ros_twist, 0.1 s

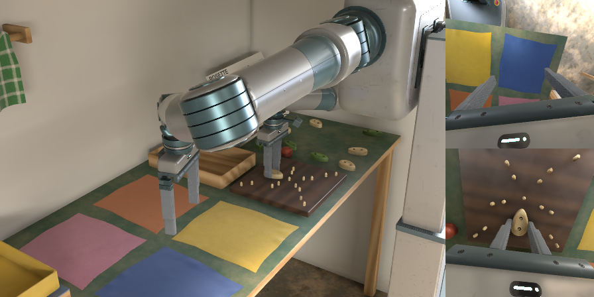R 435 -125 39, 0 0 -100, 1 100 0, 42. L 337 473 222, 0 0 -100, -27 96 0, 128. Base. Camera -358 1290 890, 52 -74 -43, -82 -57 -2

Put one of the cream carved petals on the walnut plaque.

right_twist: {linear: {x: -0.001, y: 0.000, z: -0.010}, angular: {x: 0.00, y: 0.00, z: 0.00}}
right_gripper: {position: 0.032}
left_twist: {linear: {x: -0.004, y: -0.001, z: 0.002}, angular: {x: 0.00, y: 0.00, z: 0.00}}
left_gripper: {position: 0.128}
cmd_vel: {linear: {x: 0.000, y: 0.000}, angular: {z: 0.00}}
